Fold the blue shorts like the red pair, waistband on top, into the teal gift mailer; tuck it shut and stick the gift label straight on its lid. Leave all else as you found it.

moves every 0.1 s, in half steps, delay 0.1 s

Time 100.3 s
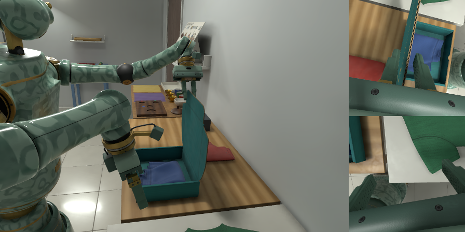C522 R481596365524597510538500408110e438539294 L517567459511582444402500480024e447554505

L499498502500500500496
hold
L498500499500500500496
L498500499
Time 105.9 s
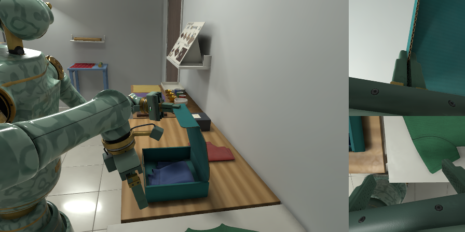C522 R481596365524597510538500408110e438539294 L508575458591488459514599503003e402613514

L496504498504500480500
L496502498502500484500
L496502498502500490500
L498500499
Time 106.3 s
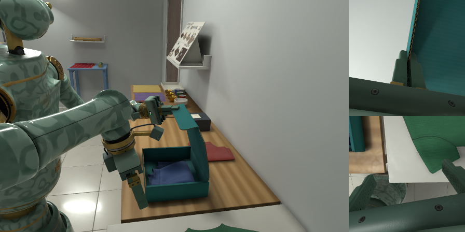C522 R481596365524597510538500408110e438539294 L507576458588477459527596505003e399615512

L496498498500500504500
L494494500498500510500
L494494500498500514500
L492494499498500516500e505500498
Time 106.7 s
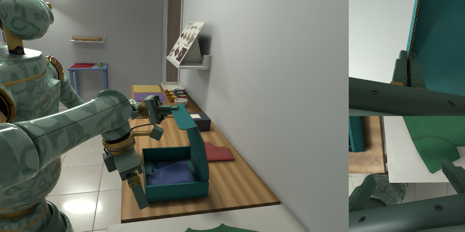C522 R481596365524597510538500408110e438539294 L506576457589481459522597504003e399615512

L490494498497500518500e506500496
L491494496498500516500
L493494497498500516500
L494494498499500513500
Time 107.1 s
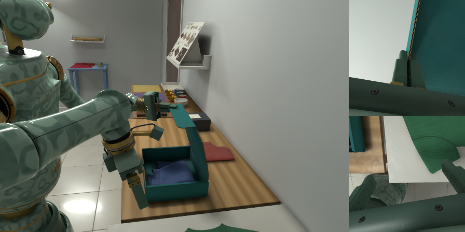C522 R481596365524597510538500408110e438539294 L505575457591492460509600501003e400615512

L496496498500500506500
L496498500501500503500
hold
hold
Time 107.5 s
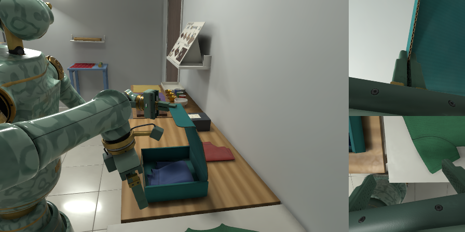C522 R481596365524597510538500408110e438539294 L504574457592497460503600500003e401614512

hold
L500498500499502502510
L498498499500502504515
L497496501500500506500
L499496502499500508508
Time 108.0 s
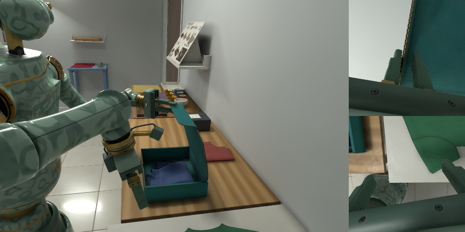C522 R481596365524597510538500408110e438539294 L504574457591499459501600500018e402614513

L499496502498500510500
L497496501500500511509
L498494504500500511500
L498494504498500510500
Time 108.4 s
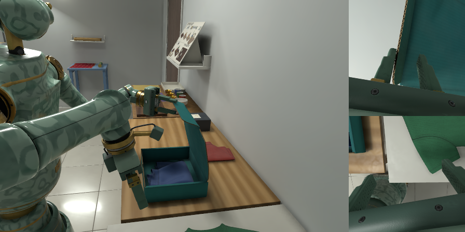C522 R481596365524597510538500408110e438539294 L504573457591505460495600499035e404612513

L494494504498500510500
L489492506499500508504
L483490510499500508500
L476490512498500510503
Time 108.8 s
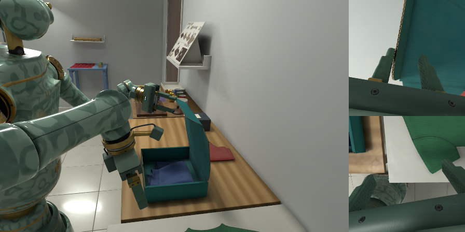C522 R481596365524597510538500408110e438539294 L503572458591511459487599498040e407610515

L471490512498500510500
L468488515499500508500
L468488515497500507500e491494518
L469490513497500507505e489494515
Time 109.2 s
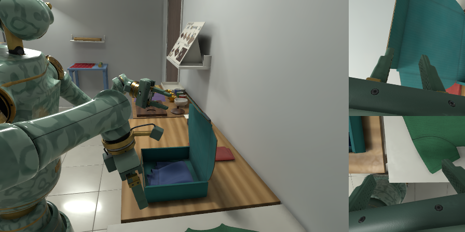C522 R481596365524597510538500408110e438539294 L496570462590517459480598496043e405608520

L471492512500500506500e491492518
L476492512500500504500
L481494509500500504500
L489496506
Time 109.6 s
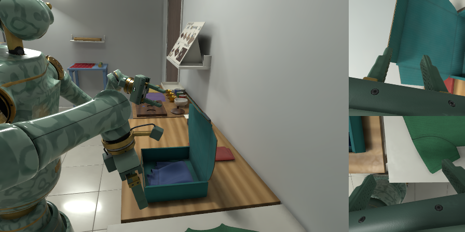C522 R481596365524597510538500408110e438539294 L491568465589520459476597495048e403606523

L495496502
L498498499500500500503
hold
hold
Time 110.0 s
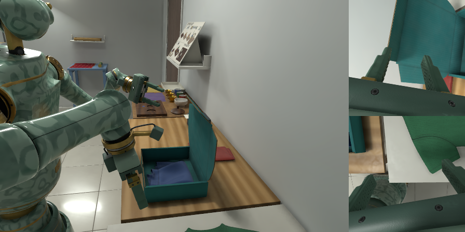C522 R481596365524597510538500408110e438539294 L490568465589521459475597495051e403605525

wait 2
L499498502
L500498504503502499500
L501498507505506498500
L501496509507508499500
L503494510512510498500
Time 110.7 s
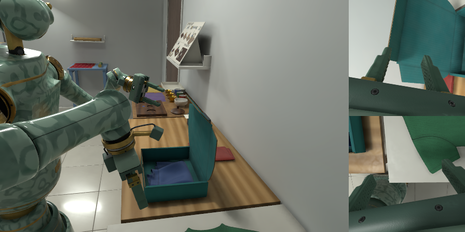C522 R481596365524597510538500408110e438539294 L490568466588521458475597498051e402604526

L504494512514510497500
L503496514516512498500
L504494517517516496500
L506494518519518497500
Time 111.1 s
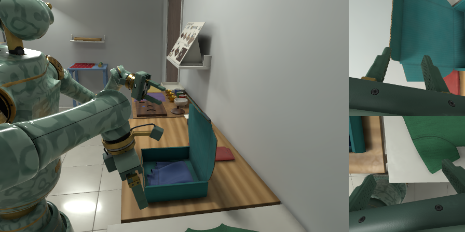C522 R481596365524597510538500408110e438539294 L491567468585525453477597510051e402599532

L506494518521518496500
L507494520521518496500
L507494520523520496500
L509492521524520495500
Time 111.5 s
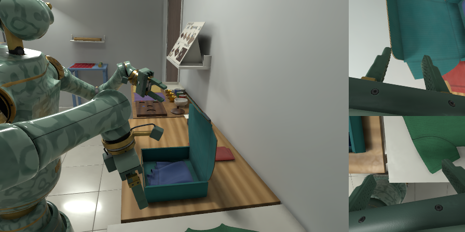C522 R481596365524597510538500408110e438539294 L492566472579530446483595527051e402590539

L509492521524520495500
L507494520524520495500
L507492520524522495500
L509492521524522495500
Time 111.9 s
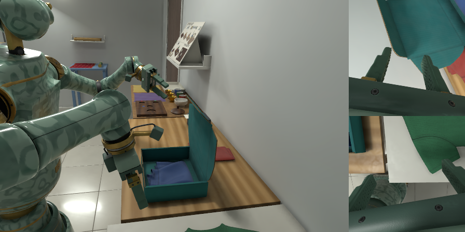C522 R481596365524597510538500408110e438539294 L494565476572537441493588546051e403583542

L509494519526520495503
L508496516524520495500
L509496515521518496500
L510498513521518496500
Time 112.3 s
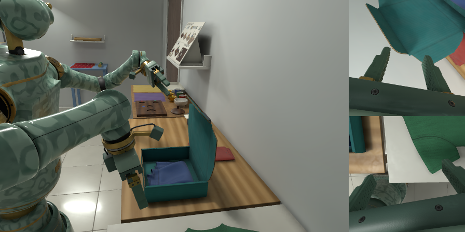C522 R481596365524597510538500408110e438539294 L496563480565545438503580561054e407578543

L509498510521518496500
L509498510520516498500
L511498511520516498500
L513500510521518496500
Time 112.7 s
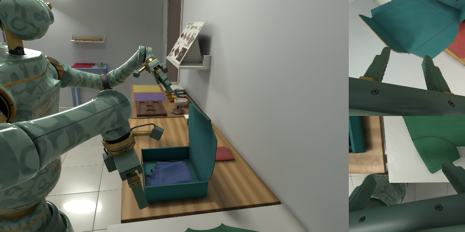C522 R481596365524597510538500408110e438539294 L499563483558552437515569571054e412574542

L513500510524518495500
L513500510524518495500
L513500510524520495500
L516500509524520495500
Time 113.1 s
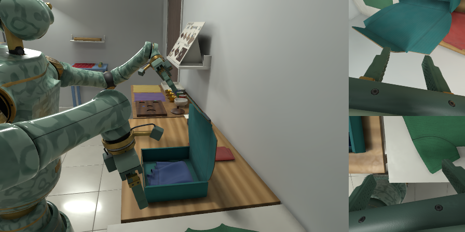C522 R481596365524597510538500408110e438539294 L502564485550562440529553580054e418570540

L516502509526520495500
L516502509526520495500
L516502509524520495500
L514502508524520495500
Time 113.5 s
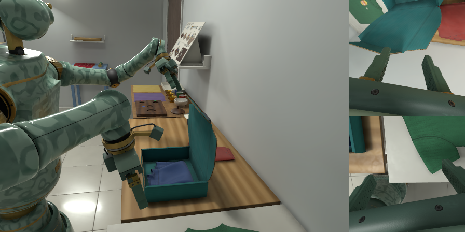C522 R481596365524597510538500408110e438539294 L506564487544571445544536582054e424566536

L514502508523518496500
L514500508521516496500
L514502508521516496500
L514502508521516496500
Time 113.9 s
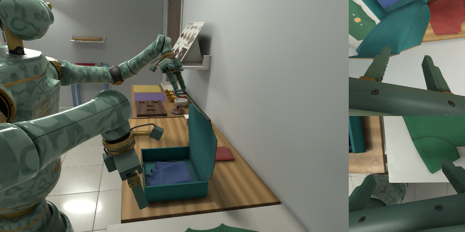C522 R481596365524597510538500408110e438539294 L509565488539579452557521580054e429562533

L513500505519516495500
L511502505517514496500
L509500504514512497500
L507500505512510496500
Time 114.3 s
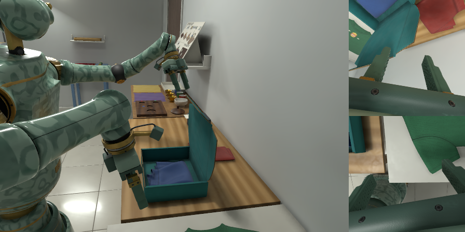C522 R481596365524597510538500408110e438539294 L512566490536584459567507574054e433559529

L506500502510508497500
L504500502507504499500
L502500501504502500500
hold
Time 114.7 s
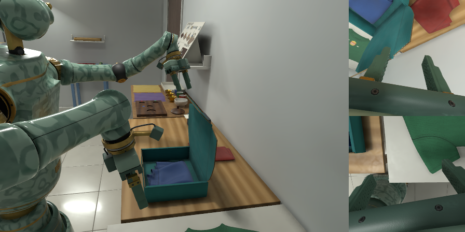C522 R481596365524597510538500408110e438539294 L514566490535586464571501570054e435557527

L500498500
hold
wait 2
R499498502
R497498507504498502500
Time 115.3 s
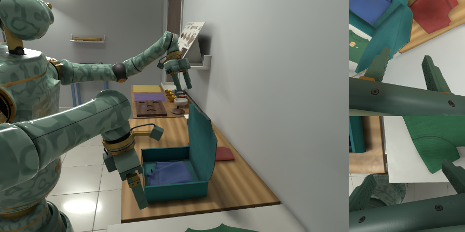C522 R481596365524597510538500408110e438539294 L514566490535587464571500570054e435557527

R497496514507498503500
R496494520509498504500
R495492528513496505500
R492490536519494508500
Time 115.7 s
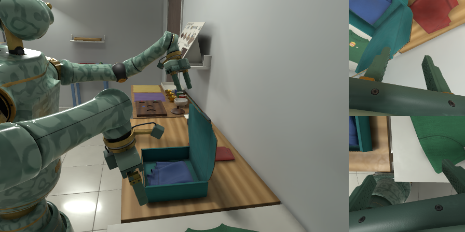C522 R481595368522597514539505408110e438539295 L514566490535587464571500570054e435557527

R491486544522494509500e507494505
R492480551524494510500e508490506
R492472557528494511500e511494509
R491464565534496512500e508498506
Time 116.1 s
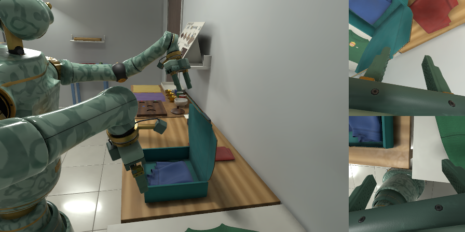C522 R479592377514595529542521412110e440538296 L514566490535587464571500570054e435557527

R491456570540496512500e508496506
R494446573542498513500e510496508
R499434577546500515500e513498510
R502422579550502514500e514498512
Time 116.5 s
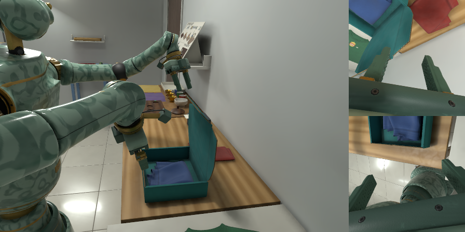C522 R477583393504584554541548423110e442537298 L514566490535587464571500570054e435557527

R507410578552506515500e513498510
R515398573556510516500e514498512
R527388567558514517500e514498512
R538376561560520518500e514498512
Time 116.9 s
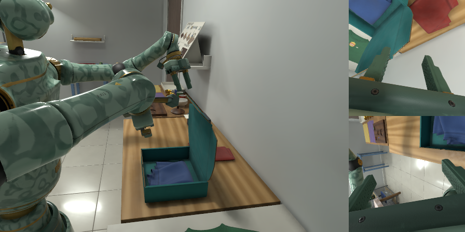C522 R480561411499553585529581449110e445536301 L514566491535587464571500570054e435557527

R549372550560524518500e517502516
R561372536560528522500e514500512
R572374521558532526500e515498515
R584376506558536528500e515498515
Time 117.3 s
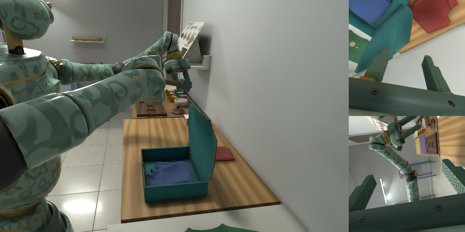C522 R491534421510514599507599486110e449535304 L514566491535587464571500570054e435557527

R594390493554540531500e518502518
R602406479548542535500
R602428468544542540500
R601448464538542544500e518502520
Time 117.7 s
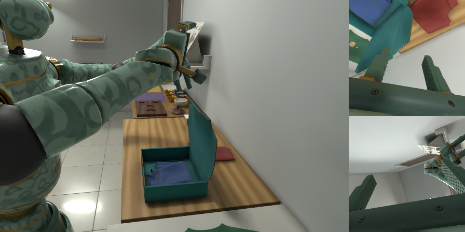C522 R509513420535486593487597519110e453534308 L514566491535587464571500570054e435557527

R595470463531540545500e519500523
R587492467523540548500e519502523
R577510471517538548500e523504529
R572528471509538551500e529514536
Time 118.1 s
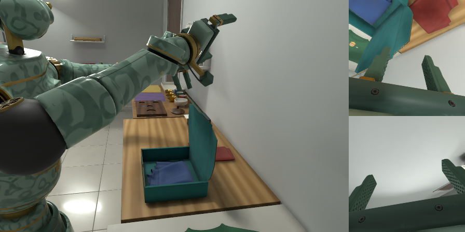C522 R532507412569486571463578551110e456534313 L514566491535587464571500570054e435557527

R568544467502536553500e527516535
R559560466500534554500e526518537
R544570466497528555500e527522539
R525578471492520555500e525522538
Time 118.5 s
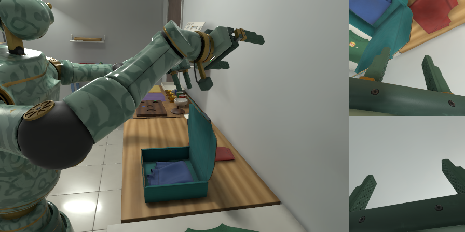C522 R546517405584515552450559563110e462537320 L514566491535587464571500570054e435557527

R509580478491514555500e521522534
R493580484489506554500e519522534
R481576492490500550500e517522533
R474572496489494547500e515522532
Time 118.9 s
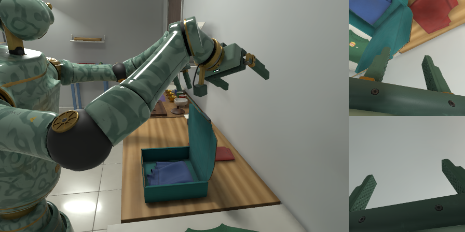C522 R548535401574551544434540563110e467542327 L514566491535587464571500570054e435557527

R469566496488490545500e513520531
R467560497490488539500e511522526
R466554499492486536500e509522525
R466548499492484531500e509518525
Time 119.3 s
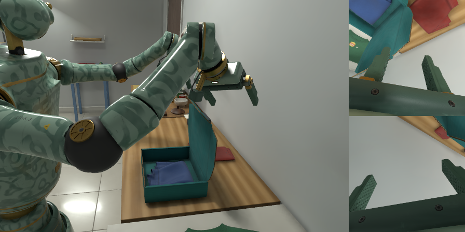C522 R541549400550575544419521555110e469547333 L514566491535587464571500570054e435557527

R470538500494484526500e505516519
R471534501495484522500e506516518
R477528499497486518500e506514518
R479522498498488516500e503512514
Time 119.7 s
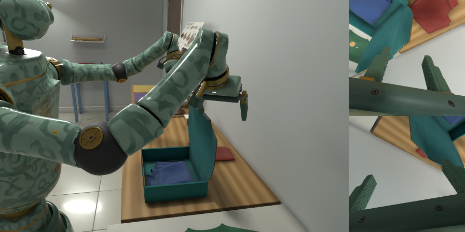C522 R535557400531583546411509545110e471551338 L514566491535587464571500570054e435557527

R483516499497490512500e502508512
R487512499499492508500e501506507
R491506501500494504500e502504505
R496502500499498502500
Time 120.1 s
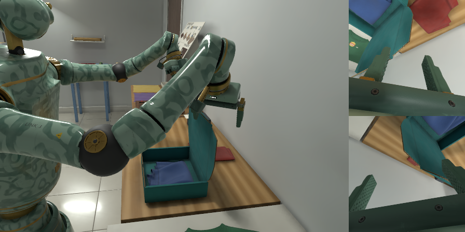C522 R532561400519586547407500537110e471554340 L514566491535587464571500570054e435557527

R498500499
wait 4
R498498499
hold
hold
R498502499500500500490 L498502499501500498503
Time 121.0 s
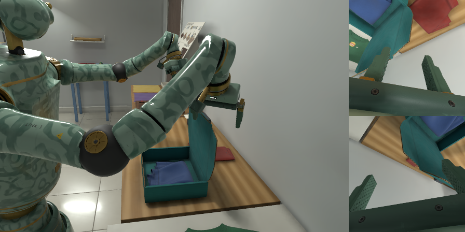C522 R532562400519587546407500537110e471554340 L514566491535587464571500570054e435557527

R499506502500500500480 L501504498
R500512506 L502506494
R498518510500500500490 L504510491
R498524510 L506514490
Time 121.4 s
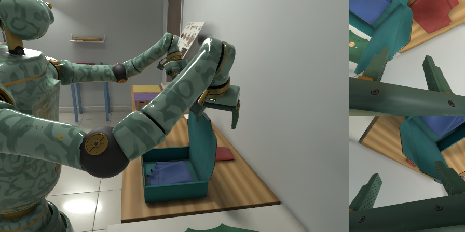C522 R532564401519587546407500537080e471555341 L515567490535586464571500570057e435558527

R499526513500500500490 L507514488
R499526513 L507516488
R499528513500498500490 L507518488500500500503
R500524511 L506516490
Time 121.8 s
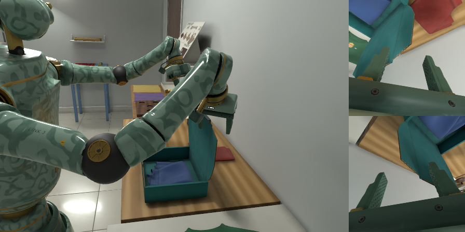C522 R532570404518587546407500537060e471559341 L516571487535587464572500570057e436560525

R500522511 L506516490
R500520511 L506516490
R500520511500500500495 L506516492500500500495
R503520510 L506518492
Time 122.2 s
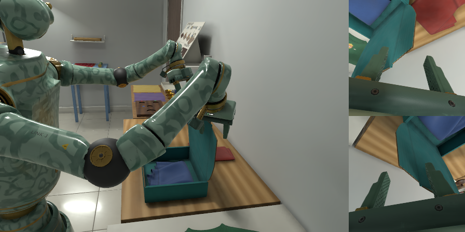C522 R532574406518587547407500536060e471562343 L518574485535587464572500570060e437562523

R503520510 L506518490
R502520512 L508520490
R504520512500500500495 L507520492500500500495
R504518510 L507518492
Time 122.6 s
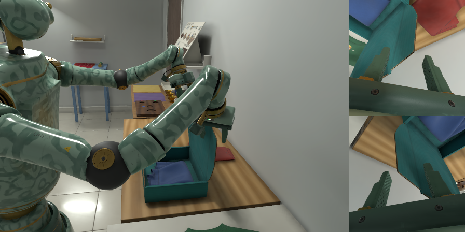C522 R533580409518587546407500536050e471565345 L520580483535587464572500570050e438564521

R503516510 L507518494
R501514507 L505516493
R501512507500500500495 L503512493500500500495
R502508505 L502508494
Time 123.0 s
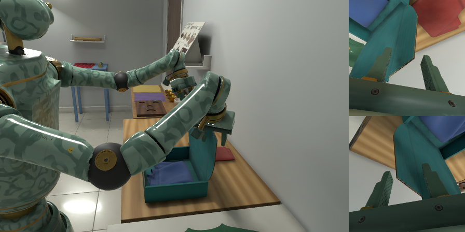C522 R534583410518587546407500536050e471567347 L521583482535587464571500570050e438566520

R500504504 L501506498
hold
hold
hold
R499500497501500498494 L498498499500500500494
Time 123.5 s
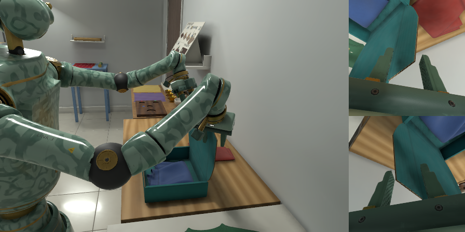C522 R534584411518587546407499536045e471567348 L522585481535587464571500570045e439567519

R498500495
R500498496500500500494 L497498501500500500494
hold
R497498501500500500494 L498498499501500498494
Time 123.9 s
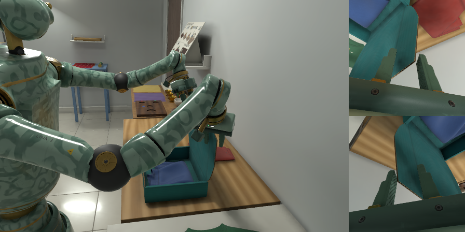C522 R534585411518587547407500536035e471568347 L522585481535587464571500570035e439567519

hold
R498498499500500500494 L498498499500500500494
hold
R500498500500500500497 L500500500500500500497
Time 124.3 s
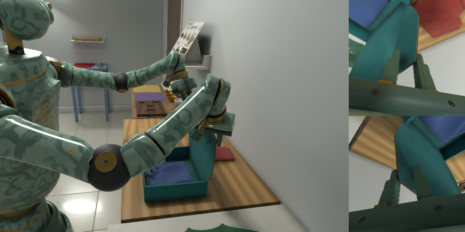C522 R534585411518587547407500536023e471567347 L522585481535587464572500570023e438567519

R498498499500500500494 L498498499500500500494
R494500500500500500494 L494500498
R489500500 L491500496500500500494
R485500500500502500494 L487500495
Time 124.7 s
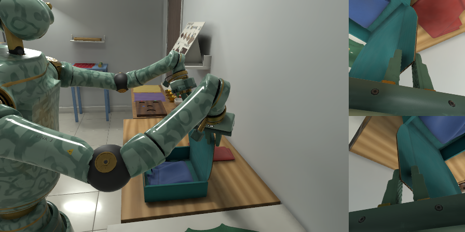C522 R534585410518587547407500536016e471568346 L521585481535587464572500570016e438567519

R484498502 L486500492500500500495
R485498505500500500496 L485498489
R484498507 L487498488500500500496
R487498505500500500497 L490500487
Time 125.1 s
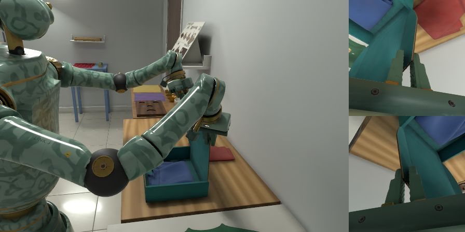C522 R531584410518587546407500537009e470569344 L518584480535587465571500570011e437568521

R489500506 L492500488498500499497
R491500505502504501497 L495500491498496499500
R493498506502506501500 L497498492498494499497
R496498505502506501500 L498500495500494500500
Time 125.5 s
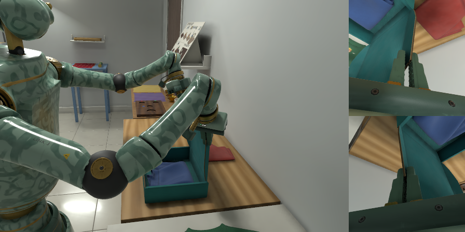C522 R529585411519587546407500538003e469569343 L517584479536587465571500571008e436569522

L499500497500496500497
hold
R499500502502500501504
hold
hold
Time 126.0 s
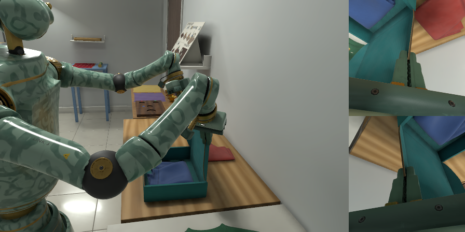C522 R529584411520587545408501540002e469569343 L517585479536587466569499572002e436569522

R497500501502506501500 L499498497499494502504
R495498502502514501500 L497498497499488502500
R494500504502518501500 L495500496500482500500
R494500504502522501500 L494500493500478500500
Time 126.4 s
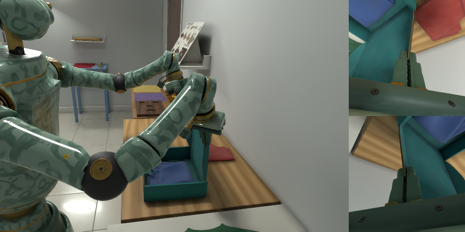C522 R529584411523587544411500546003e469569343 L517584478538587468565500576002e436569522

R492498503502526501500 L494500493500474500500
R491498505502528501500 L497500492499472502500
R493498506502530501500 L497500492499470502500
R493498506500532500500 L495500491500468500500
